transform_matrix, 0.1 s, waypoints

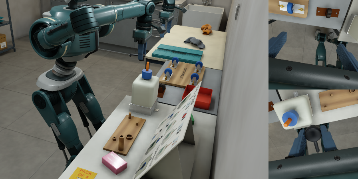R 424 -53 309, 1 0 -100, 8 -100 0, 32. L 418 307 332, 0 0 -100, 0 -100 0, 110. Base. Camera 810 -1091 707, -33 83 -46, 91 40 7
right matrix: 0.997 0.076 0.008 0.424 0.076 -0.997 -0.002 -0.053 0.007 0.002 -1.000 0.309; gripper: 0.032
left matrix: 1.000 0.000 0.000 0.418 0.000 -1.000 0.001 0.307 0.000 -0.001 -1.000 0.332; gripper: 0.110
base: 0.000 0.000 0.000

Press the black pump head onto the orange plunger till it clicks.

right matrix: 0.996 0.084 0.012 0.431 0.084 -0.996 0.003 0.010 0.012 -0.002 -1.000 0.301; gripper: 0.024
left matrix: 1.000 0.000 0.000 0.417 0.000 -1.000 0.000 0.307 0.000 0.000 -1.000 0.332
